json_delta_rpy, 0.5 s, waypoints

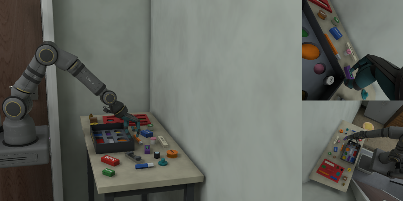R 548 -44 72, 5 -20 -98, 98 20 1, 13, tips 13 21 104, 13 58 105, 6 36 60. Base. Camera 222 -1632 703, 24 93 -28, 97 -24 1

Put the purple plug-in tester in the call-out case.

{"arm": {"position": {"x": 56.8, "y": -25.6, "z": -16.7}, "rotation": {"roll": -0.5, "pitch": 0.4, "yaw": -23.8}, "grip": 0.17, "thumb": {"thumb_x": 0.2, "thumb_y": -0.5, "thumb_z": 0.1}, "index": {"index_x": 0.0, "index_y": -0.6, "index_z": 0.0}, "middle": {"middle_x": 0.0, "middle_y": 0.6, "middle_z": 1.8}}}
